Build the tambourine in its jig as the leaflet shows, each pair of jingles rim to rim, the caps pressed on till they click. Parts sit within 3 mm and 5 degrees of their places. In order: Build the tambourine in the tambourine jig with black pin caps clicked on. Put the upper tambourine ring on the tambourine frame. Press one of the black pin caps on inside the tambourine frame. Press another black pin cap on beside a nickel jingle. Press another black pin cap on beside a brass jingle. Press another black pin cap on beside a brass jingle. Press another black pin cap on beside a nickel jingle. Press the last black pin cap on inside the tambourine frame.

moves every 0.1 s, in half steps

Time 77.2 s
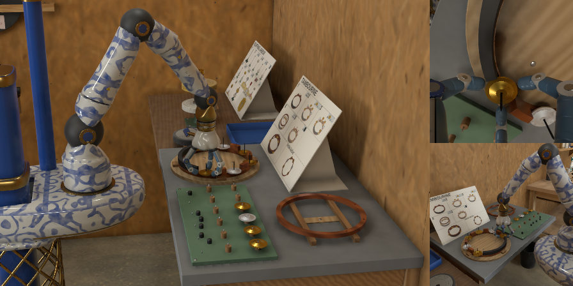C521 R488706721500600500596500527052t500466635i530517636m470517635e440583695

R500466500
R501452498500498500500
R508448485500494500500
R515454466500488500500
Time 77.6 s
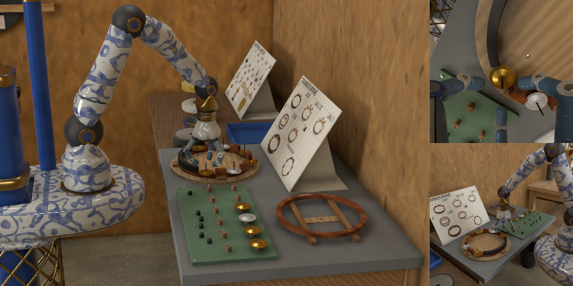C521 R489696719500600500595500530052t500466635i530517636m471517635e435580692

R528466439500480500500
R538478417500472500500
R544486403498466501500
R546492398498464501500
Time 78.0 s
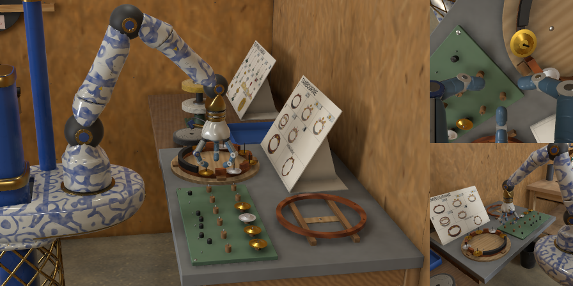C521 R496692704500600500588500547052t500466635i530517636m471517635e435578686

R546498396498464501500
R546502396499464498500
R546508396499464498500
R544512399498464501500
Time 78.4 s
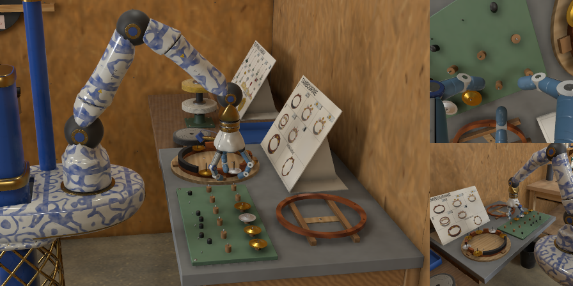C521 R505692682500600501573499568052t500466635i530517636m471517635e441581678

R544514403498466501500
R542516410498468499500
R531512430499476498500
R520508454499484498500
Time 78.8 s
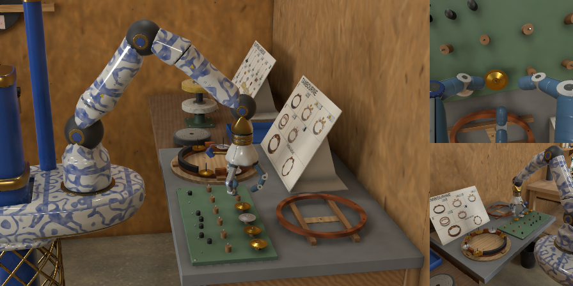C521 R514696663499600501555500584052t500466635i530517636m471517635e448586669

R508504479
hold
hold
hold
hold
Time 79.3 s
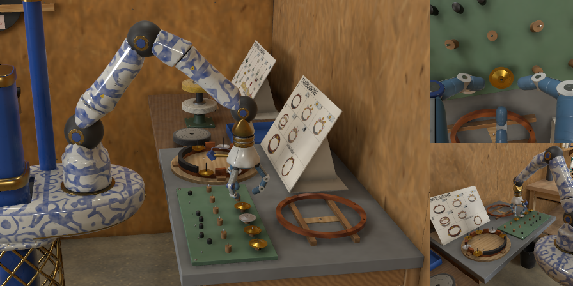C521 R515696661500600500553500585052t500466635i530517636m471517635e449587668

R500514500
R500530500
R501542502
R501546502
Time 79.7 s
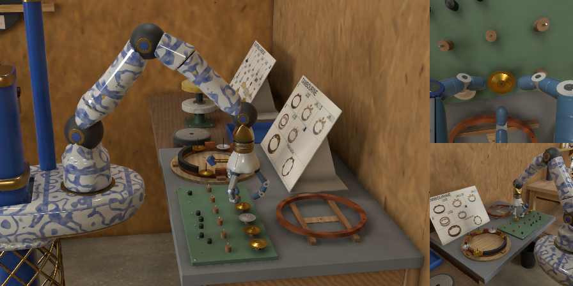C521 R515701661500600500553500585052t500466635i530517636m471517635e451588668

R500542500
R500534500
R500524500
R500516500t500502498i498499496m502498497
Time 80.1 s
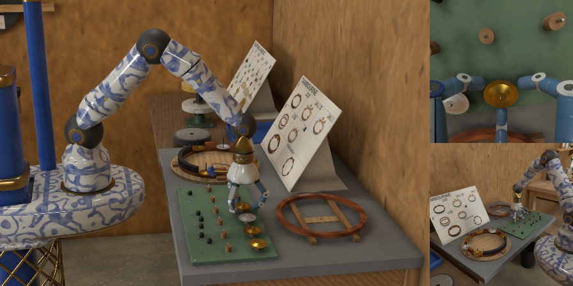C521 R515708661500600500553500585052t500466635i530517636m471517635e455592667

R500512500t500508498i493496497m507495498
R500508500t500503500i499500500m501499500
Rt500501499i497498499m503498498
Rt500500498i497498498m503498498
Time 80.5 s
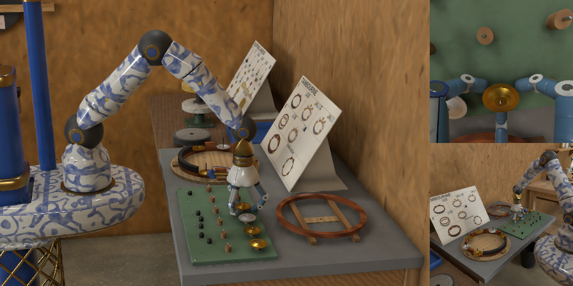C521 R515710661500600500553500585043t500470634i526515634m474515633e456592667

Rt500501498
Rt500502499i498499498
R500494500t500504500i497498499m504498499
R500488500t500505501i497498501m503499501
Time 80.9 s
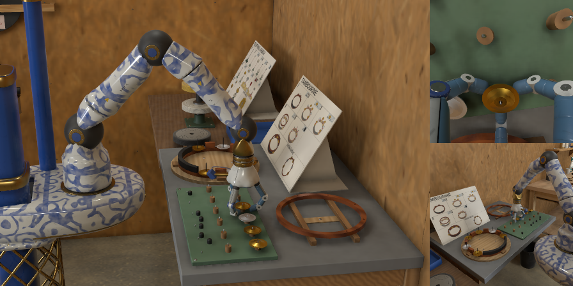C521 R515710661500600500553500585037t500473632i523513631m478513631e456592667

R500476500
R498464501t500501500i499500500m501499500
R499450502500498500500i499500500m501500500
R500444508500496500500t500500499i498499499m502499499
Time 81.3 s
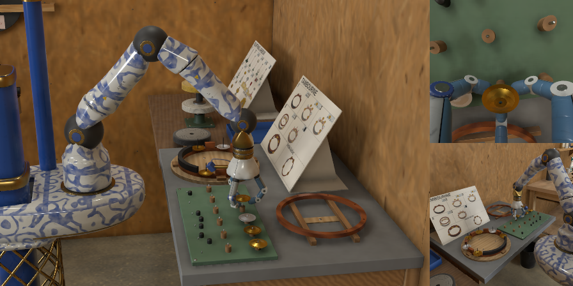C521 R515703661500600500553500585031t500476632i520512632m480512632e452589667

R504450528500492500500t500502499i496498499m504498499
R508458554501484502500t500501500i500499500m500499500
R511468583501476502500t500503500i498498499m502498499
R512476601500470500500
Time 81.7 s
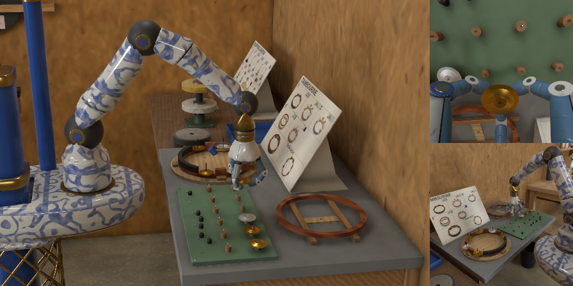C521 R516694672500600500543500590027t500477632i519510631m482510631e449586671

R513482611500468500500t500501500i499500500m501500500
R512484614500466500500m500501500
R513488611500466500500i501501501m499501501
R514490613500466500500
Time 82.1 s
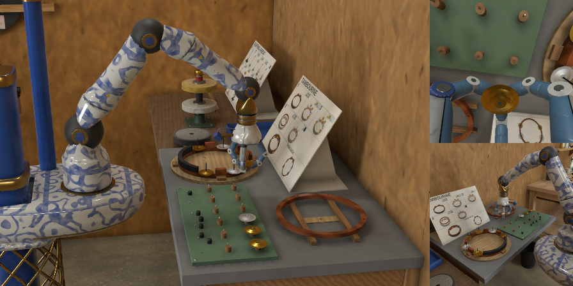C521 R519691695500600500520500598025t500479632i518510631m483510631e450587679

R514494613500468500500m498501501
R514496613502468499500t500499501
R514500613502466499500
R514502613502466499500i501501500
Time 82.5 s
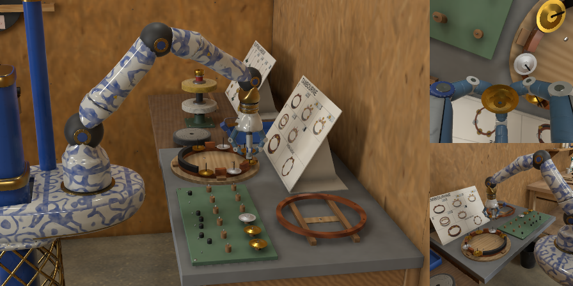C521 R522690719500600500496500600027t500478632i518510632m481511632e456592688

R512504609500468500500
R510506601500470500500
R509506577502478499500
R507502550502486499500
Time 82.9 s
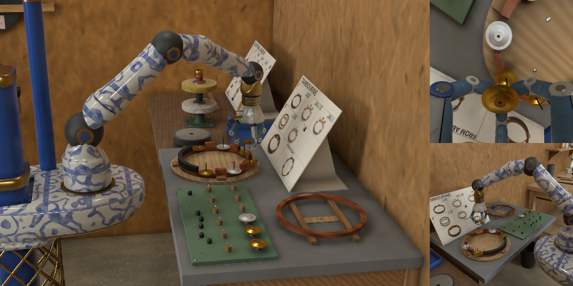C521 R524691740499600499475500597028t500478633i519511632m481511632e461599697

R503500522
R500500508501498498500
hold
hold
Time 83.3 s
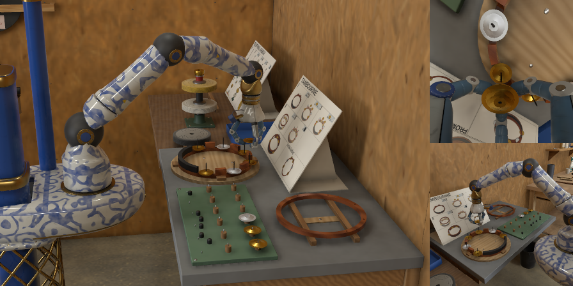C521 R524691743500600500472500596028t500478633i519511632m481511632e462600699

R500516500
R498536501
R498546501
R500544500
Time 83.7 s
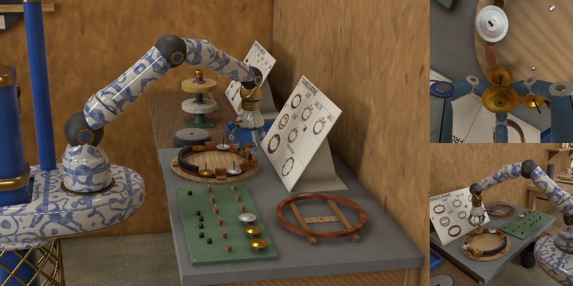C521 R524697743500600500473500596028t500478633i519511632m481511632e463602699

R500534500
R500526500
R500520500
R500516500
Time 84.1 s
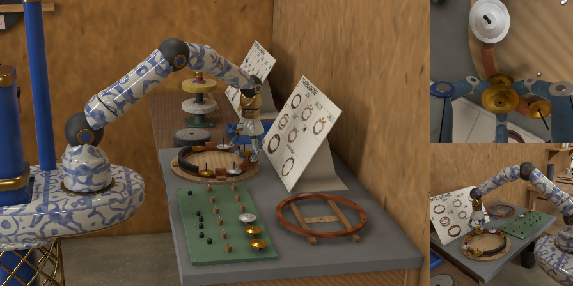C521 R524703743500600500473500596028t500478633i519511632m481511632e465605700

R499514498
R501512498i500500501
R501510498t500497500i503501501m497502501
Rt500492502i507504503m493504503
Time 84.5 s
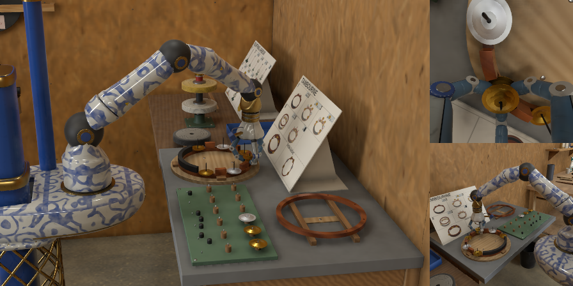C521 R524706743500600500473500596030t500477633i520512633m480512632e466606700

R500502500t500489502i510505503m490506503
R500502500i508505502
Rt500495501i506504501m494503501
Rt500498501i502502501
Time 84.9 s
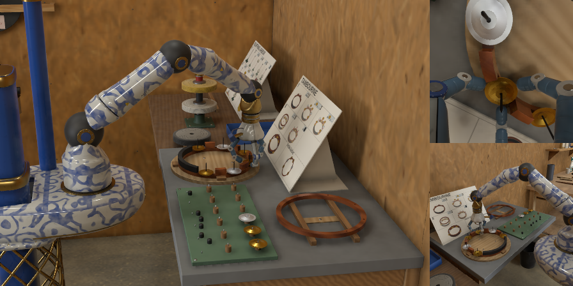C521 R524707743500600500473500596051t500466635i529517635m471517635e466606700

Ri501500500m499500500
hold
R500498500
R500490500
R500480500
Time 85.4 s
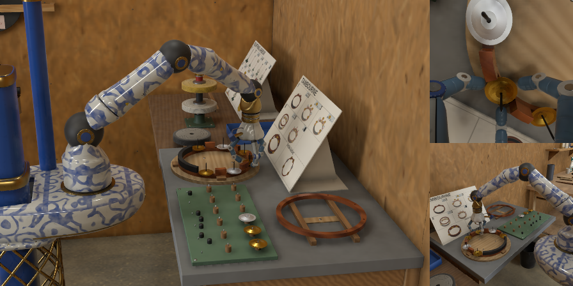C521 R524706743500600500473500596053t500465636i530517635m470517635e466606700

R499466498
R499454496
R497450484500502500500
R498456465500508500500
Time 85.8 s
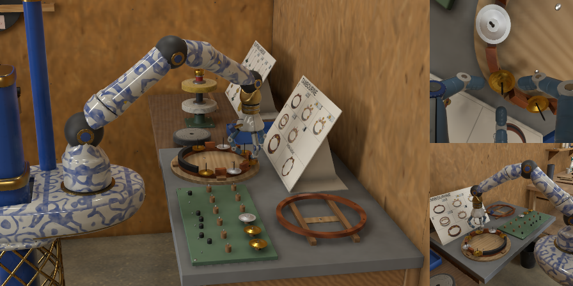C521 R524699742501600500473500596053t500465636i530517635m470517635e463602698

R495468437501514502500
R494480412499520502500
R493488395498524501500
R491492390500526500500
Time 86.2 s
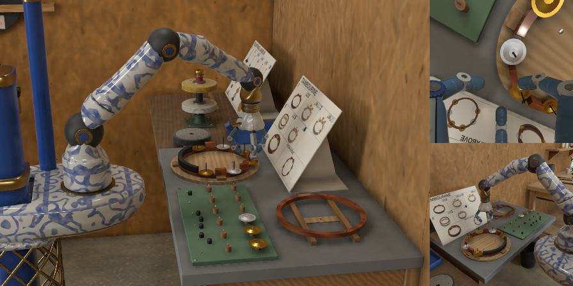C521 R523693725500600500486500599053t500465636i530517635m470517635e458594690

R493494387500526500500
R493494387501524502500
R491498390499524502500
R491500390498526501500
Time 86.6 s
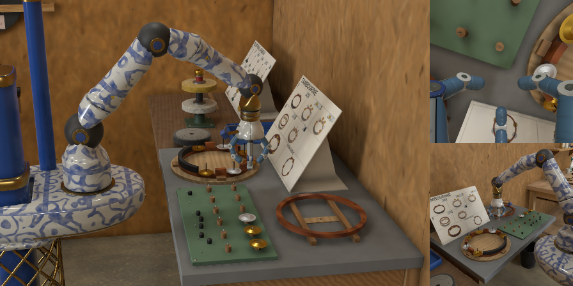C521 R521692701500600501505499600053t500465636i530517635m470517635e453589680

R493500389498526501500
R493502387500524500500
R493504387500524500500
R491506390498524501500
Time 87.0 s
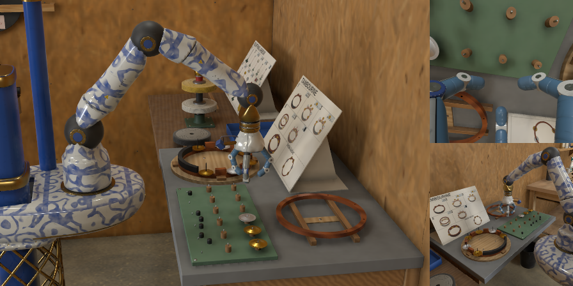C521 R520692678501600501523499597053t500465636i530517635m470517635e450587672

R491510390499526502500
R492512392500526500500
R493512394500524500500
R492510404498522501500
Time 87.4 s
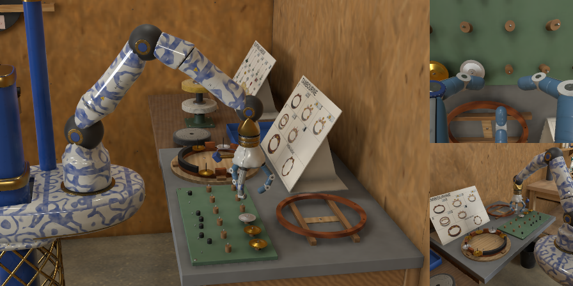C521 R518695655500600501540499592053t500465636i530517635m470517635e450588664

R494508425498516501500
R496506453500510500500
R499502477500506500500
R500500492
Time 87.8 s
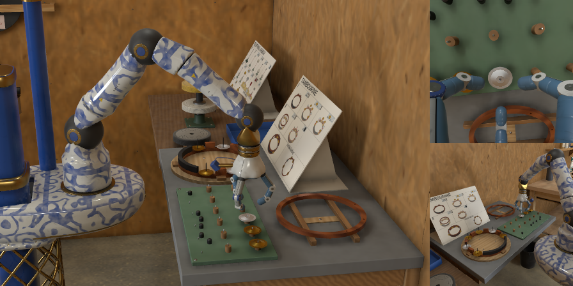C521 R518696644500600501548499588053t500465636i530517635m470517635e451590660

hold
hold
R500514500
R500530500
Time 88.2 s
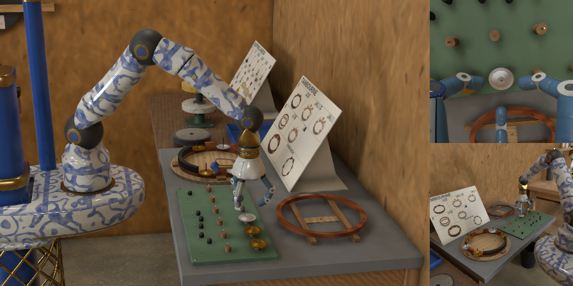C521 R518698643500600500548500587053t500465636i530517635m470517635e451590659

R500542500
R500544500
R500542500
R500534500
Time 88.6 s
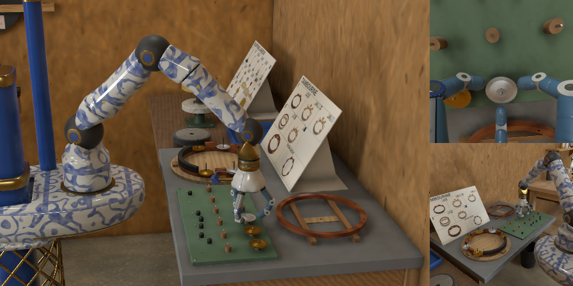C521 R518706643500600500548500588053t500465636i530517635m470517635e455594658

R500524500
R500516500t500503498i497499497m503499497
R500512500t500509497i492496497m508496497
R498508501t500501499i499500500m501499500
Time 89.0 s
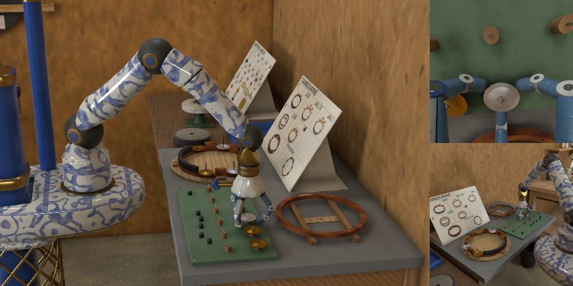C521 R518710643500600500548500587043t500471633i526515633m474515633e457596658

Rt500501499i497498499m503498499
Rt500500499i496498499m504498499
Rt500507499i495497499m505497499
Rt500502500i496497500m505497500
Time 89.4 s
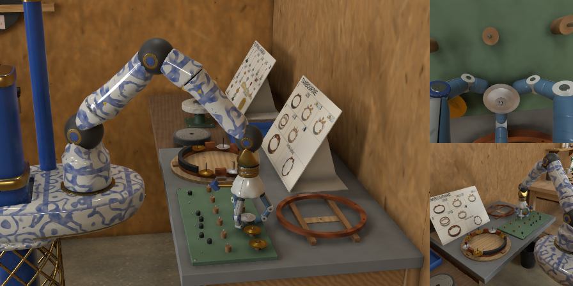C521 R518711643500600500548500587036t500473633i522513632m478513632e457596658

R500496500t500504500
R500490500t500501499i498499499m502499499
R500476500t500503499i496498498m503498498
R500464500t500499500i499500500m501500500
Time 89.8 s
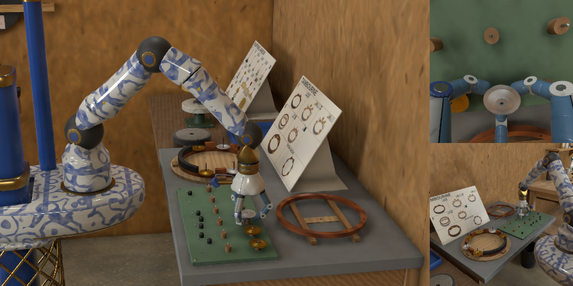C521 R518707643500600500548500588029t500476632i519511631m481511632e456595658

R501452502t500501499i498499499m502499499
R500448506t500502501i501501501m499501501
R497452524500498500500t500502500i499499500m501499500
R494460548t500502499i497498499m502499499
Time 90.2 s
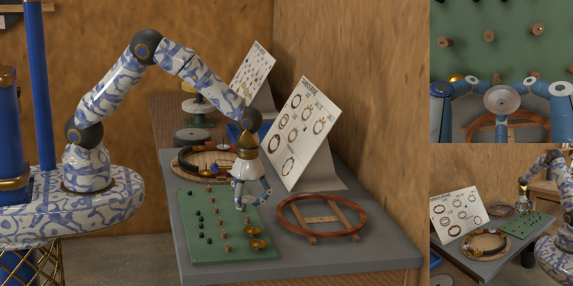C521 R517697647500600500548500588028t500477632i518511632m482511632e451590660

R492472576500496500500t500502499i498499499m502499499
R490480597500494500500t500501500m501500500
R488486606500494500500i501501501m499500501
R490488610501494502500i502501501
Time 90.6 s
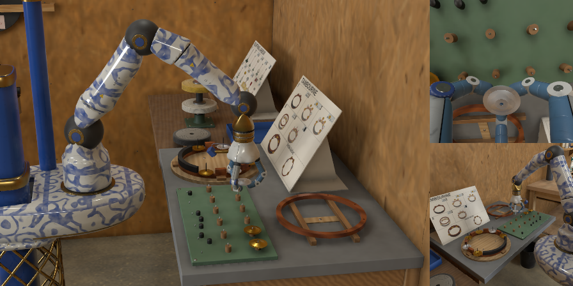C521 R515694664501600500545500589025t500478632i517510631m483510632e447586668

R490490610501494502500
R489490608500494500500m499501500
R488490610502494499500
R488492610502494501500m499501500
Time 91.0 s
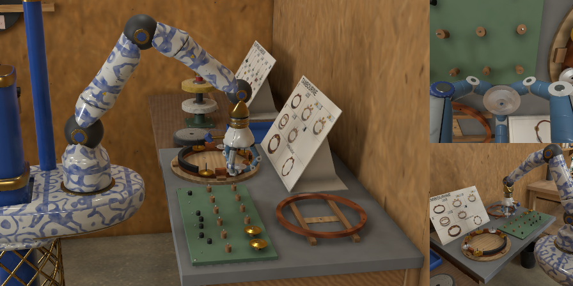C521 R513691687500600500541500591027t500478632i518511632m482511632e446584677

R489494608501494502500t500499500
R488494610500492500500
R488494610502494499500
R488494610502494499500
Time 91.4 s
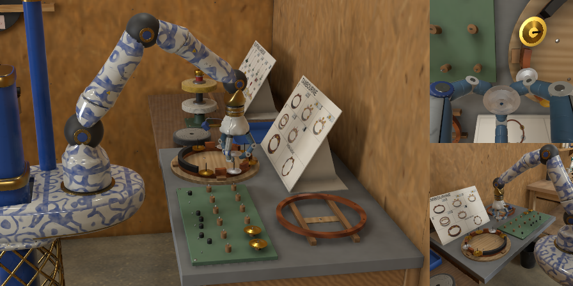C521 R510690713500600500537500593028t500477632i519511632m481511632e446584685

R488498610500494500500
R488498610500494500500
R488498610502494499500
R488498610502494499500i501501500
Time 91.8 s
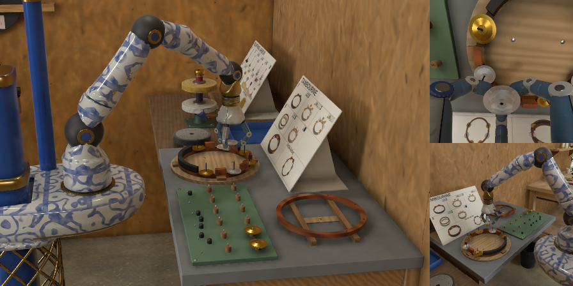C521 R507690736500600499532501595028t500477632i519511632m481511632e448587695

R487500608502494499500
R488502610502492499500
R489504608502492499500
R488504610500494500500
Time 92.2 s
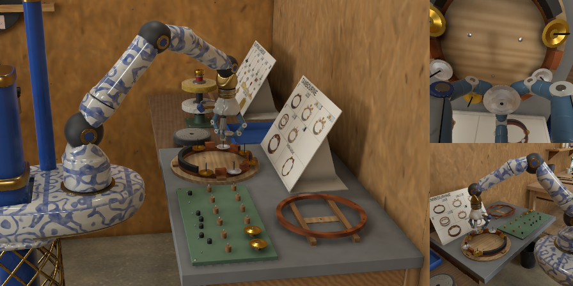C521 R504690759500600499527501596029t500477632i519512632m481511632e451593706

R488504606502496499500
R490504597502494499500
R491502574
R494502548
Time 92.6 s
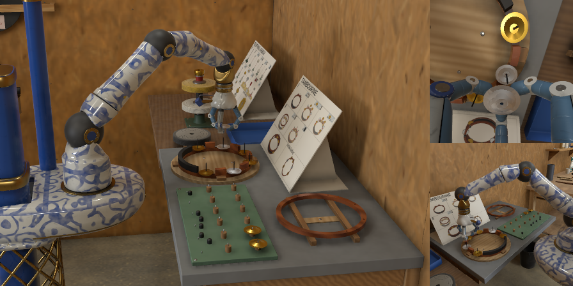C521 R503691776500600499524501597029t500477632i519512632m481511632e454602717

R496500522
R500500506502498499500
hold
hold
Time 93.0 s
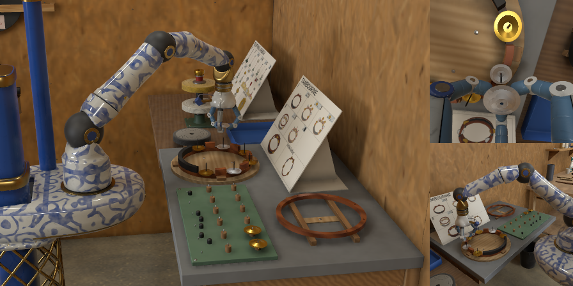C521 R502691779500600500524500597029t500477632i519512632m481511632e454603719

R499516498
R501534498
R501546498
R502546499
